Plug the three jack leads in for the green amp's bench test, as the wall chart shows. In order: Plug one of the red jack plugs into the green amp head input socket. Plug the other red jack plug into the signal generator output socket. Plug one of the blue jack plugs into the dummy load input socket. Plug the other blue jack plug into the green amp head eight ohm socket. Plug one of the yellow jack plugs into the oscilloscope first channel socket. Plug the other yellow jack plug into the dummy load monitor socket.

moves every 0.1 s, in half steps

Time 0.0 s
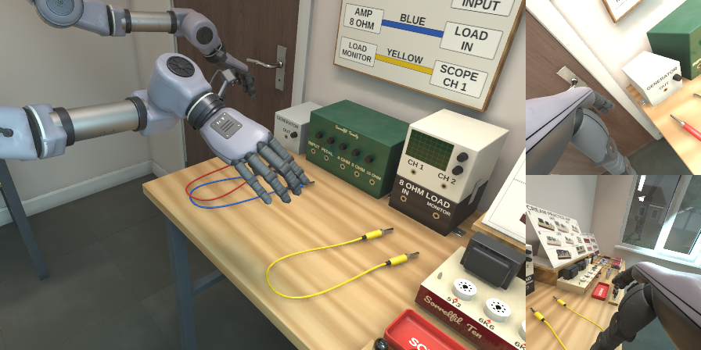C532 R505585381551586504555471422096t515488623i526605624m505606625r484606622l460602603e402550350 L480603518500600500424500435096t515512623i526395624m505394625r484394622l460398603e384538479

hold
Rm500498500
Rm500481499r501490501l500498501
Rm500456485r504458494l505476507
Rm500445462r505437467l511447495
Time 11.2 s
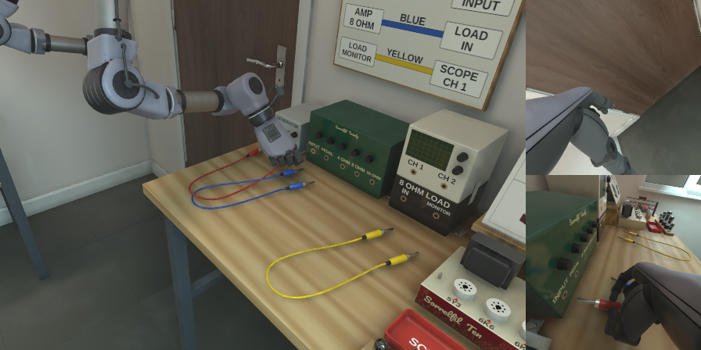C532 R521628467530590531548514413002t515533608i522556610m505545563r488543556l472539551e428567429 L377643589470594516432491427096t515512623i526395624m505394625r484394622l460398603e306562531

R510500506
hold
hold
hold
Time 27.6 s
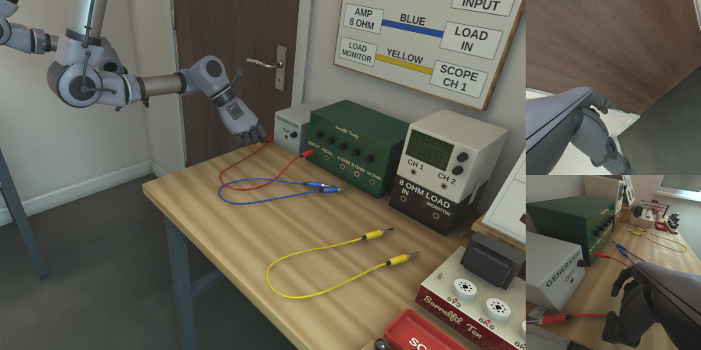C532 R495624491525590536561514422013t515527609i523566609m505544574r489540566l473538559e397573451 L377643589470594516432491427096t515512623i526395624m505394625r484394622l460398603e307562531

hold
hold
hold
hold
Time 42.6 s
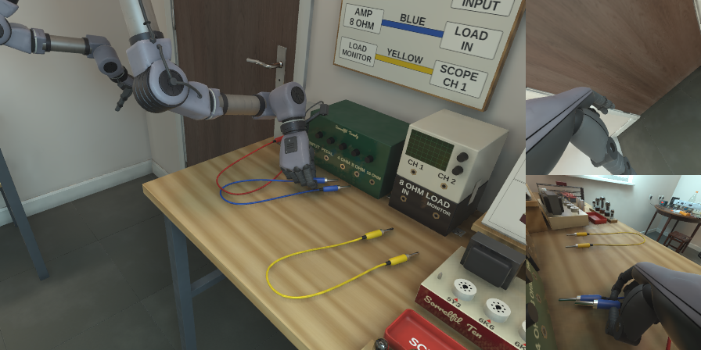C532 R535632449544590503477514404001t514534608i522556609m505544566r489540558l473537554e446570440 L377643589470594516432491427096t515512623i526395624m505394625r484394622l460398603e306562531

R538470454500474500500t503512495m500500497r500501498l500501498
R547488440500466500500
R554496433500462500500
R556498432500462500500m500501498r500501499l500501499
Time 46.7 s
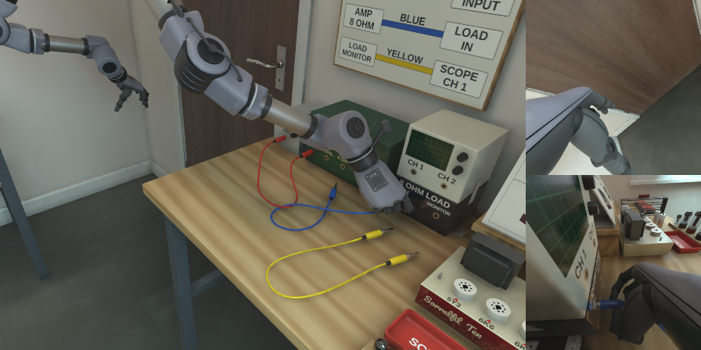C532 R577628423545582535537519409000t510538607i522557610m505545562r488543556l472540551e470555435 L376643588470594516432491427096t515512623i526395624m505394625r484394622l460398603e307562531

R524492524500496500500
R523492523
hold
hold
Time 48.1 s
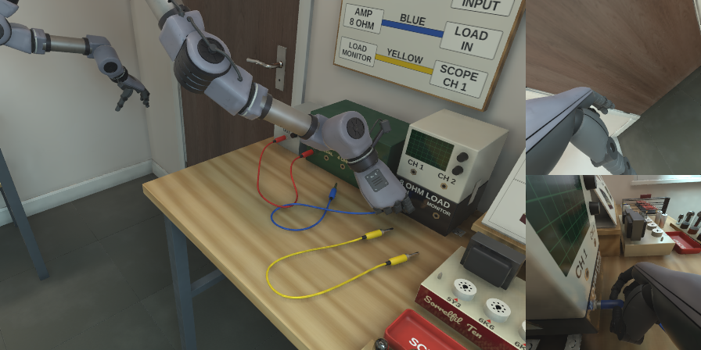C532 R577628423545582536538519410000t509538607i522557611m505545563r488543556l472540551e469555434 L377643589470594516432491427096t515512623i526395624m505394625r484394622l460398603e307562531

Rt505495501i501502497m500501507r500498508l500499506
R500500503t504490501i501509499m500499509r500500507l500499506
Rt505489502i501510500m500499507r500499507l500499505
Rt503492501r500499506l500499503
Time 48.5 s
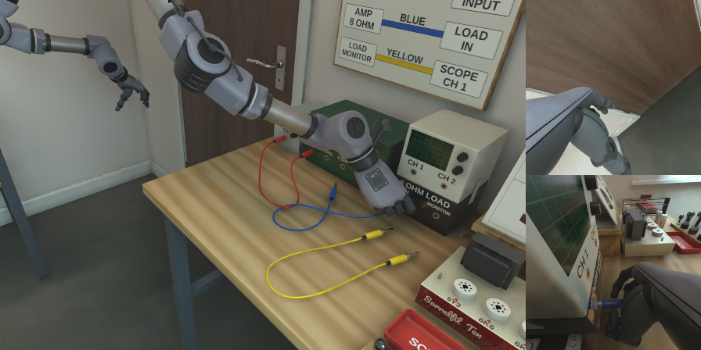C532 R577628423545582536538519410010t514529608i522564609m505544572r489541564l473538558e469555434 L377643589470594516432491427096t515512623i526395624m505394625r484394622l460398603e306562531

Rt501497500i500502500r500499505
R500498497t500501500i500499500m500500502r500500504
R492486491r500500502
R482470484498498499500t500501500
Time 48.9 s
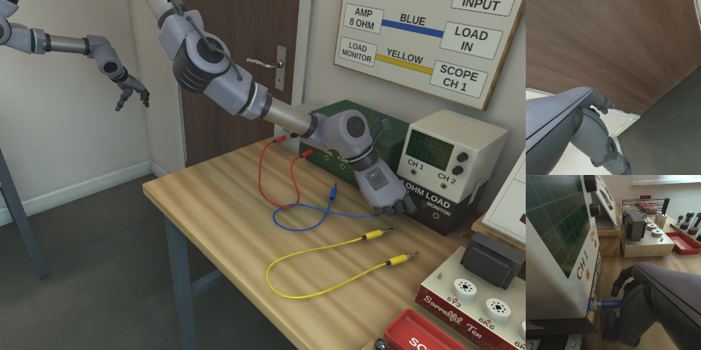C532 R577627423545582536538519410013t516527608i523566609m505543575r489540569l473538559e469554432 L377643589470594516432491427096t515512623i526395624m505394625r484394622l460398603e307562531

R465450480497494500500r500500499
R452444488497488503500m500500499r500500498
R442460508496476505500r500500498
R438484525495466506500r500500498
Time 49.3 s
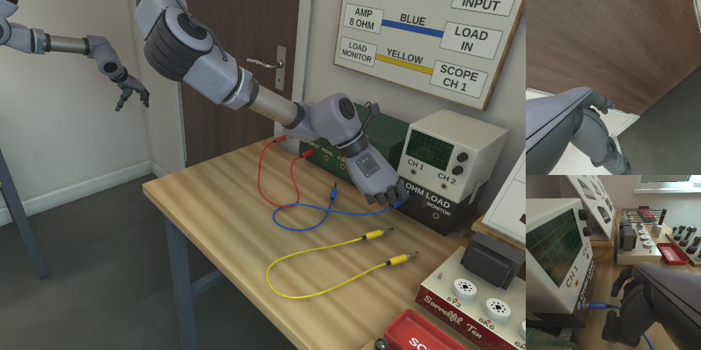C532 R568617421541583537546516413012t516527608i523566609m505543574r489540567l473538559e462540413 L377643589470594516432491427096t515512623i526395624m505394625r484394622l460398603e306562531

R434500533493464508500
R434508536492462506500
R436514534492462506500
R440518532493464508500
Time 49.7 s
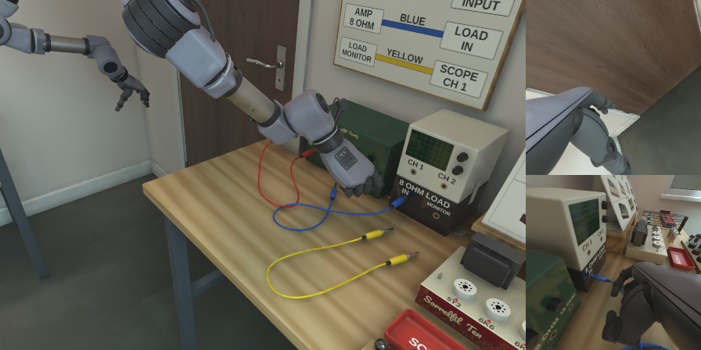C532 R553619428526587541567514427012t516527608i523566609m505543574r489540566l473538559e459529404 L377643589470594516432491427096t515512623i526395624m505394625r484394622l460398603e307562531

R445520529495468506500
R452520524496472505500
R466516518496480505500
R482510508497488503500
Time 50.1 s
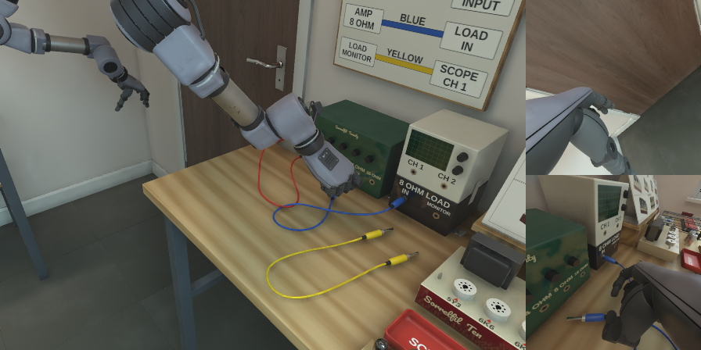C532 R543623433515590541579514441012t516527608i523566609m505543574r489540566l473538559e456527402 L377643589470594516432491427096t515512623i526395624m505394625r484394622l460398603e307562531

R493504505
hold
R500500500
hold
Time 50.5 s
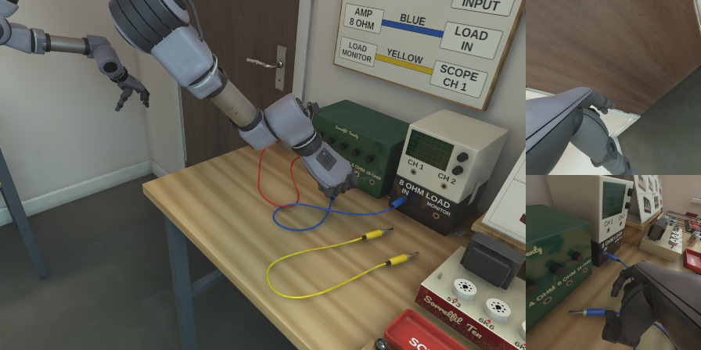C532 R542623434514590541580514442012t516527608i523566609m505543574r489540566l473538559e456528402 L377643589470594516432491427096t515512623i526395624m505394625r484394622l460398603e307562531

R503502500
R505508507500498500500
R507520514500496500500
R510534519500494500500
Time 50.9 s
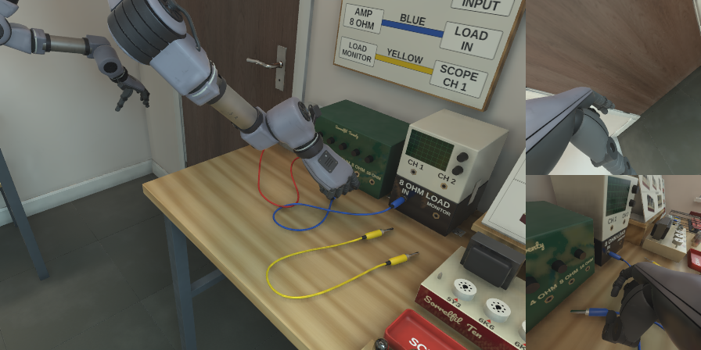C532 R543626436513590542582515444012t516527608i523566609m505543574r489540566l473538559e454532404 L377643589470594516432491427096t515512623i526395624m505394625r484394622l460398603e307562531

R510544522500494500500
R508546518
R505542510498498499500t500502500i500498500
R502532504t500505500i500495500
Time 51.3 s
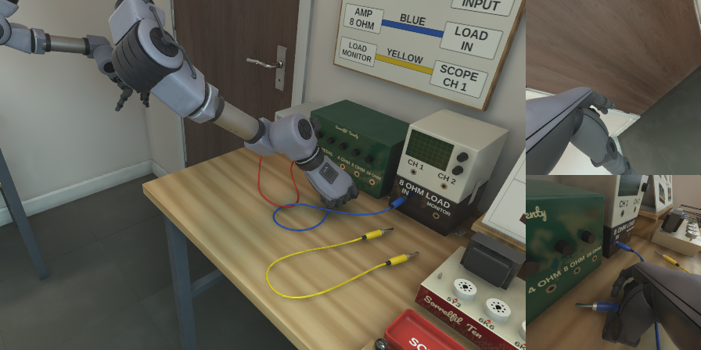C532 R545636439512590542583514446011t516528608i522565610m505543574r489540566l473538559e450547412 L377643589470594516432491427096t515512623i526395624m505394625r484394622l460398603e307562531

R499520502
R500508500500500500500i500495500
Rt500502500i500495500
Ri500495500
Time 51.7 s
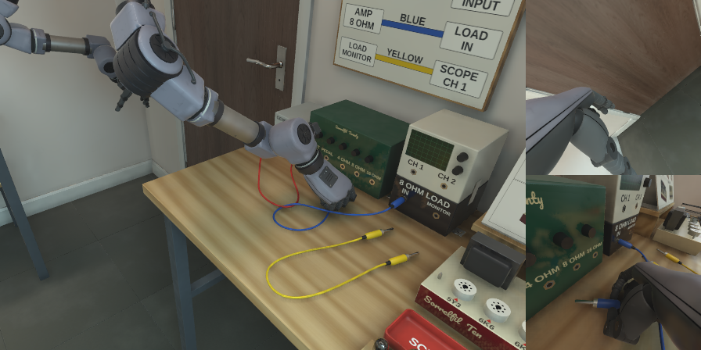C532 R545637439512590542583514446004t516532608i522558610m505543574r489540566l473538559e449550414 L377643589470594516432491427096t515512623i526395624m505394625r484394622l460398603e307562531

Rt500498500i500499500
Rt501504498i500495498m500500499r500500499l500500499
Rt501509496i499491495m500500497r500500497l500500497
Rt501512495i499489494
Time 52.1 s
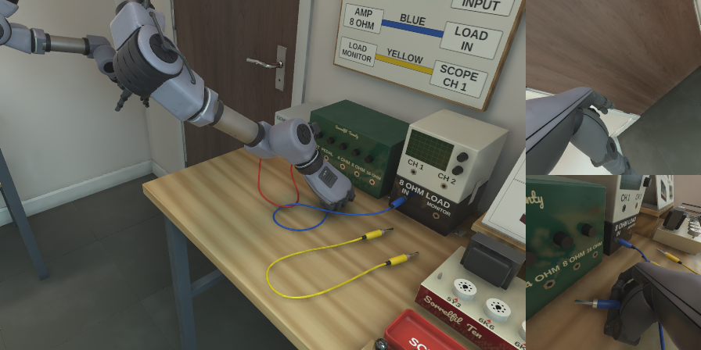C532 R545637439512590542583514446002t515533608i522556609m505543572r489540564l473538557e449550414 L377643589470594516432491427096t515512623i526395624m505394625r484394622l460398603e307562531

Rt501508497i500493496m500500497r500500497l500500498
R500496500t501505498i500496498m500500497r500500497l500500498
R500486497m500500497r500500497l500500498
R500474497m500500497r500500497l500500498
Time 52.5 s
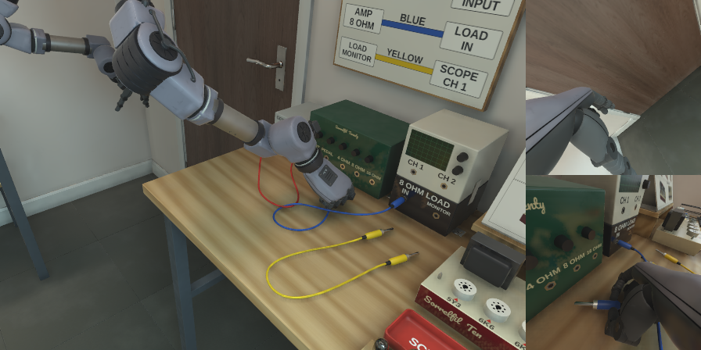C532 R544635439512590542583514446002t515533608i522556609m505543568r489540560l473538555e449549413 L377643589470594516432491427096t515512623i526395624m505394625r484394622l460398603e307562531

R500462497500506500500m500500497r500501497l500501498
R498460499500514500500
R497474500500524500500t502506498i500495498m500500497r500501498l500501498
R496492499500532500500r500501498l500501498
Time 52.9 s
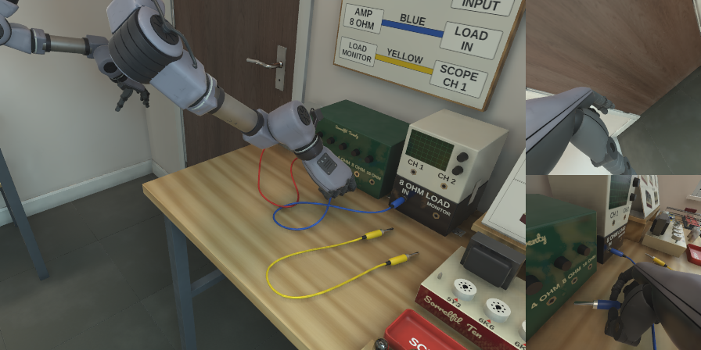C532 R544629438517590540576514436002t515533608i522556609m505544565r488541557l473539552e451542408 L377643589470594516432491427096t515512623i526395624m505394625r484394622l460398603e306562531

R494500500500536500500m500501498
R494500500500536500500t501506498r500501499l500501499
R496500499500536500500m500501499r500502499
R496500499500536500500
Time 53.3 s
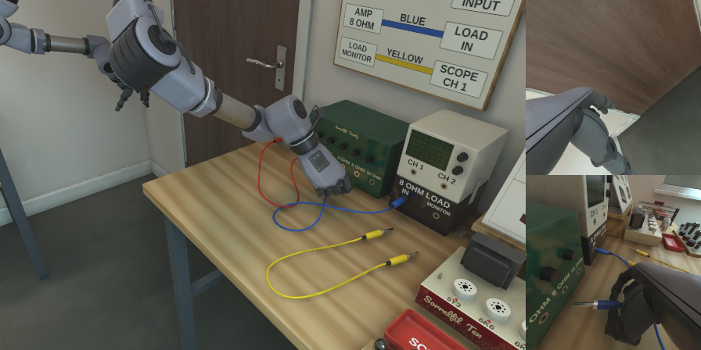C532 R544629438527590534556514419002t514533608i522556609m505545563r488543556l472540551e449546411 L377643589470594516432491427096t515512623i526395624m505394625r484394622l460398603e307562531

R499500502500532500500
R505500507500528500500
R512500511500518500500
R514500512500508500500
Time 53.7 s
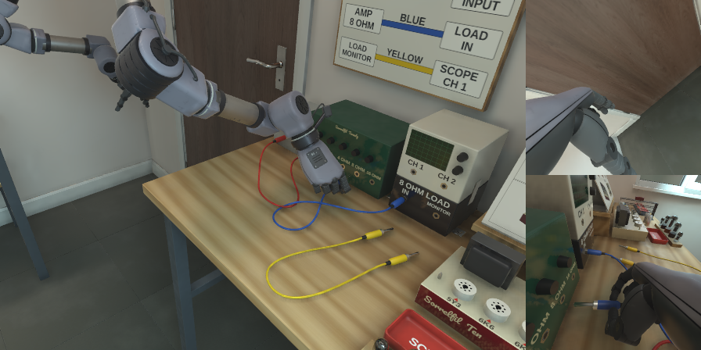C532 R545629439533590529542514410002t514533608i522556609m505545563r488543555l472540551e449551415 L377643589470594516432491427096t515512623i526395624m505394625r484394622l460398603e307562531

hold
hold
hold
hold
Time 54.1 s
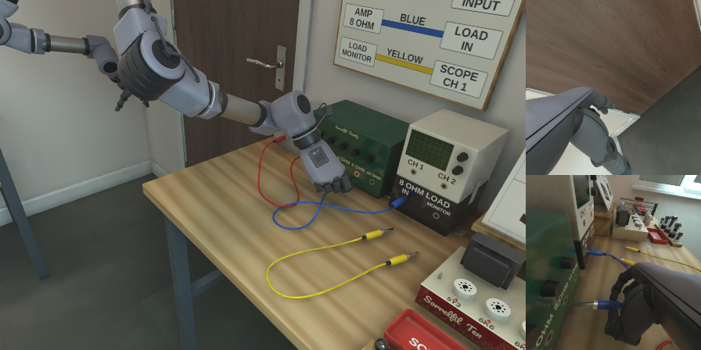C532 R546629439533590529541514410002t514533608i522556609m505545563r488543555l472540551e450553417 L377643589470594516432491427096t515512623i526395624m505394625r484394622l460398603e307562531

R506504505500508500500
R512506511500516500500
R514504515500512500500
R514500512
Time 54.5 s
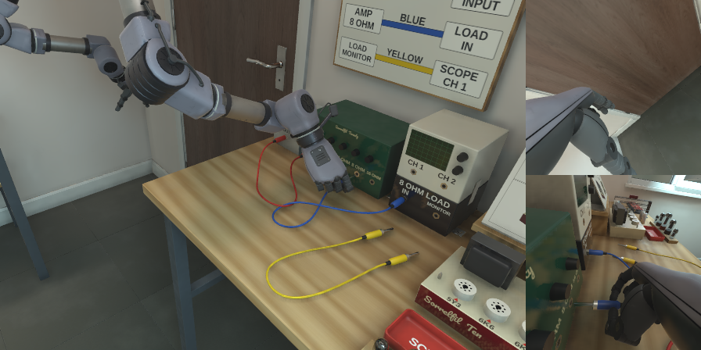C532 R548630442535590527534514407002t514533608i522556609m505545563r488543555l472540551e451556421 L377643589470594517432491427096t515512623i526395624m505394625r484394622l460398603e307562531

R513498509
R513496509
R511496509500502500500
R509496508
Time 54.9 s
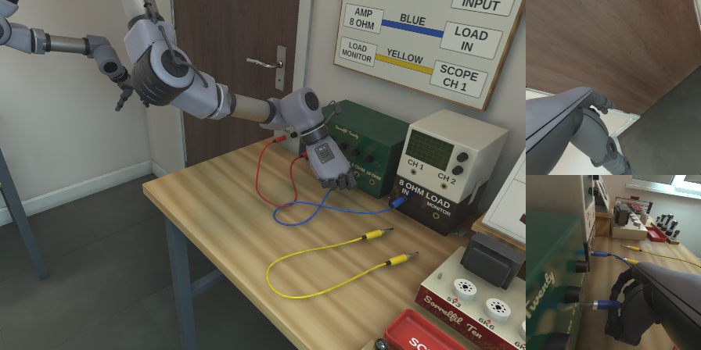C532 R551629443535590526534514407002t514533608i522556609m505545563r488543555l472540551e452558424 L377643589470594516432491427096t515512623i526395624m505394625r484394622l460398603e307562531

hold
R503498503
hold
hold
R508498507501500498500t503510496i499491495m500500501r500499501l500500501
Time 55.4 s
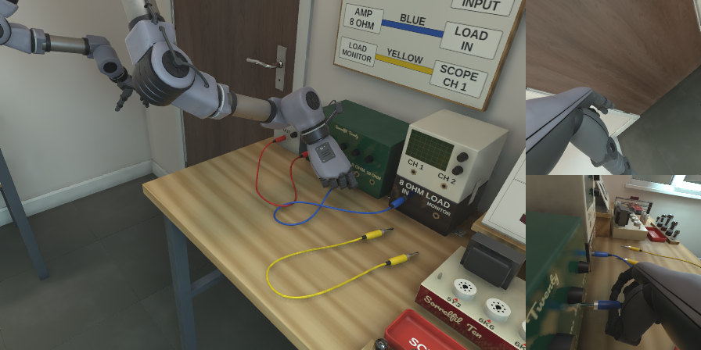C532 R551629444535590526534514407002t514533608i522556609m505545563r488543555l472540551e452559425 L377643589470594516432491427096t515512623i526395624m505394625r484394622l460398603e306562531

R512498513t504517492i499485490r500499502
R515498516503502497500t506523486i499479484
R518496519t507525485i498477482r500501500
R518496519503502497500t507528482i498474479m500500499r500500499l500500499
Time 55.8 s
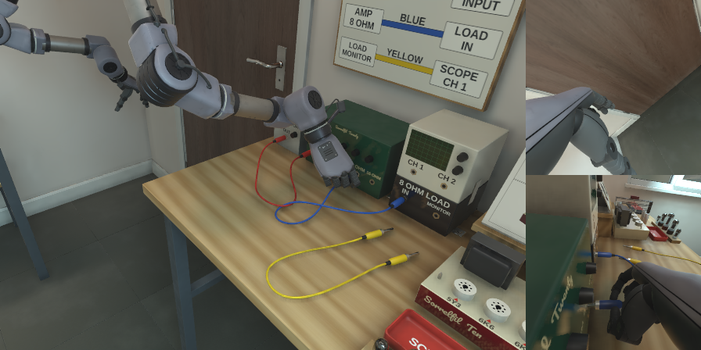C532 R553629445536589527533515407000t512536607i522556609m505545564r488543557l472540552e453560427 L377643589470594516432491427096t515512623i526395624m505394625r484394622l460398603e307562531

R517494520504502495500r500500499
R521494524504502495500
R523492525505500494500
R525490530505500494500
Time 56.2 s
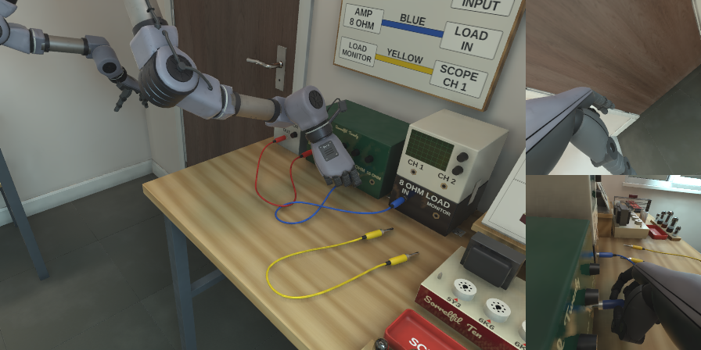C532 R554629447539588528531516406000t508539606i522557610m505545563r488543556l472540551e454561430 L376643588470594516432491427096t515512623i526395624m505394625r484394622l460398603e306562531

R528490532504500493500
R527492529503498497500
R520494520500496500500t512524484i498472477
R517494517
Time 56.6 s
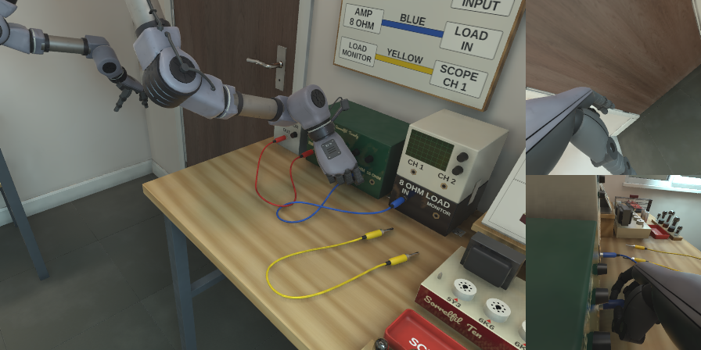C532 R556628448539588527530516406000t508539606i522557610m505545563r488543556l472540551e455562432 L376643588470594516432491427096t515512623i526395624m505394625r484394622l460398603e307562531

R517494517500496500500
hold
hold
R509496511
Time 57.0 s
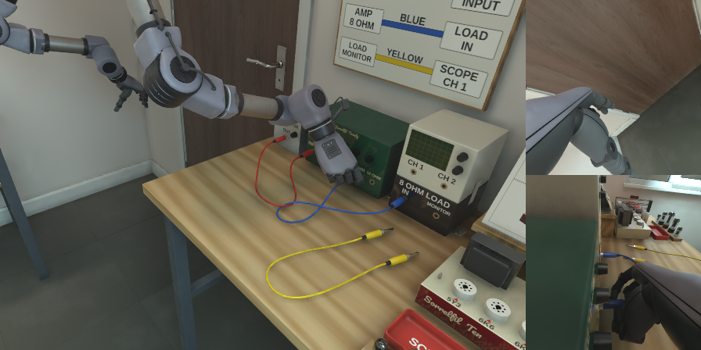C532 R556628448538588527531515406000t508539606i522557610m505545563r488543556l472540551e455562432 L376643588470594516432491427096t515512623i526395624m505394625r484394622l460398603e307562531

R503498505
R500500500
R497502497501498498500
hold
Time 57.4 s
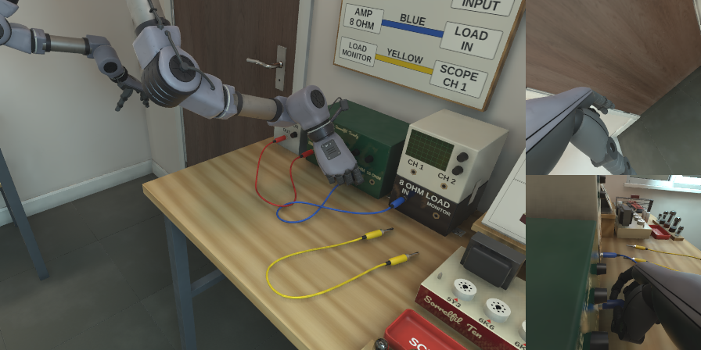C532 R556629448539588528532516406000t508539607i522557610m505545563r488543556l472540551e455562431 L377643589470594516432491427096t515512623i526395624m505394625r484394622l460398603e307562531

hold
R497500500
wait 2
R500502500
R502502501t510518489i499479484m500500502r500499502l500499502
Rt507502498i500495495m500499507r500498506l501498505
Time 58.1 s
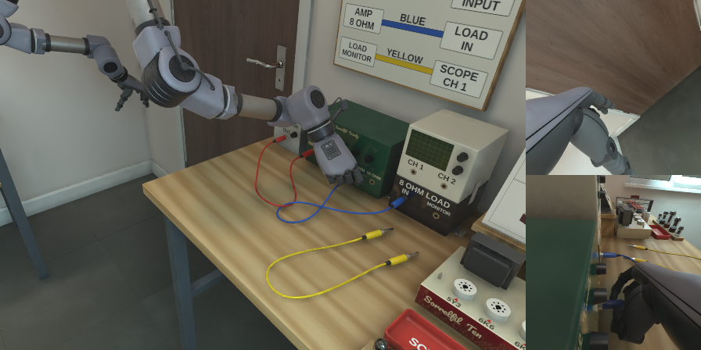C532 R556629448539588528532516406000t509538607i522557610m505545564r488542557l472539552e454562431 L377643589470594516432491427096t515512623i526395624m505394625r484394622l460398603e306562531

Rt506490502i501508499m500500508r500499507l501498506
R500500503t504488503i501510500m500500506r500500507l500498506
Rt505489503i501510501m500500505r500499507l500500504
Rt502495500i500504500r500499506
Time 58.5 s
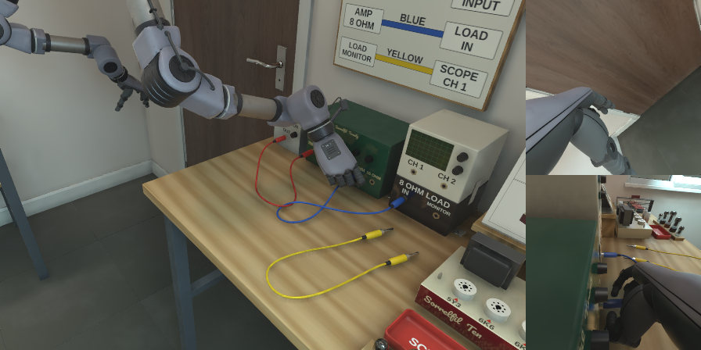C532 R556629449539588528532516407014t515526610i523567610m505544573r489540566l473537559e454562431 L377643589470594516432491427096t515512623i526395624m505394625r484394622l460398603e307562531

Rt501500499
Ri500499500
hold
R497494497
R492482493r500500499
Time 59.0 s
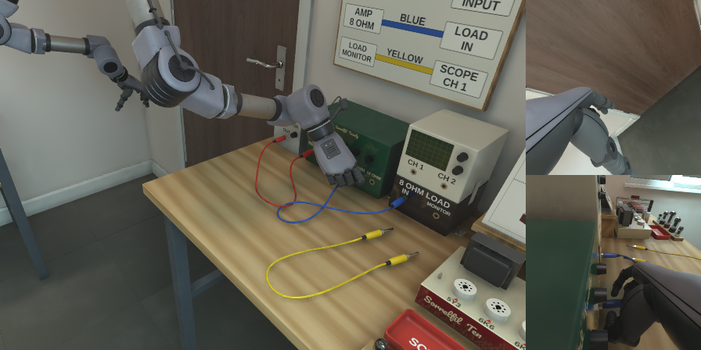C532 R556628448539588528532516407013t515527608i523566609m505544574r489540569l473538559e454562430 L377643589470594516432491427096t515512623i526395624m505394625r484394622l460398603e307562531

R483466483
R474450472499498502500r500500498
R466452463497492503500
R464468453496488505500r500500499
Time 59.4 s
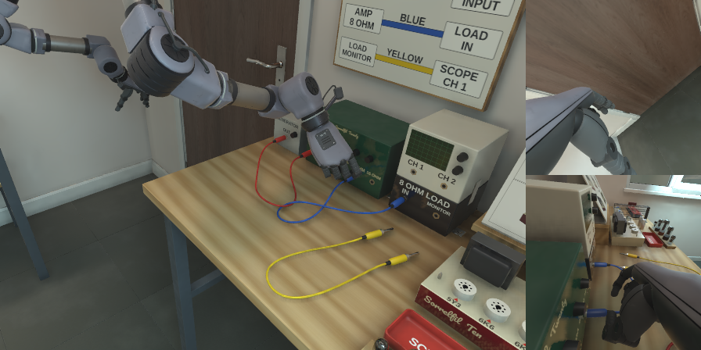C532 R550619442537588528535515407013t515527608i523566609m505544574r489540567l473538559e454550417 L377643589470594516432491427096t515512623i526395624m505394625r484394622l460398603e306562531

R467486455498486506500
R478496470498488506500
R489500485
R497502495499498502500
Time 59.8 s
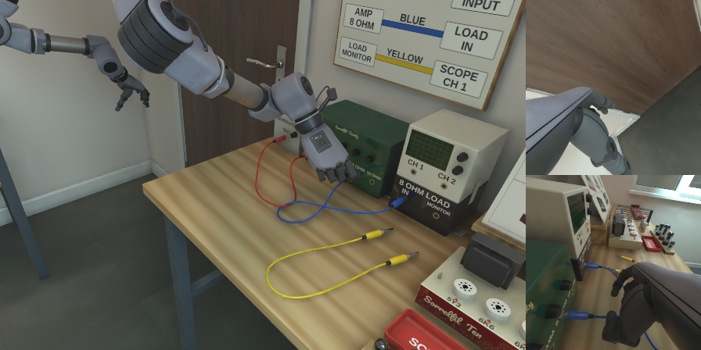C532 R546618436533590529540514410013t515527608i523566609m505544574r489540566l473538559e456537407 L377643589470594516432491427096t515512623i526395624m505394625r484394622l460398603e306562531

hold
R500500500
hold
B503498495
B513493482
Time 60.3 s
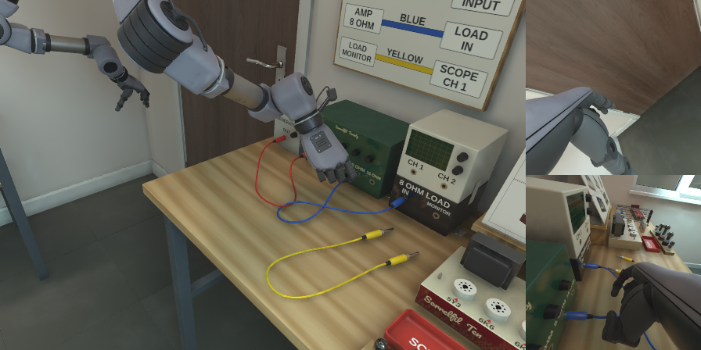C532 R545618436533590529540514409013t515527608i523566609m505544574r489540566l473538559e456537407 L378643589470594517432491428096t515512623i526395624m505394625r484394622l460398603e307562531

B527486464
B540479448
B546475440
B548473438
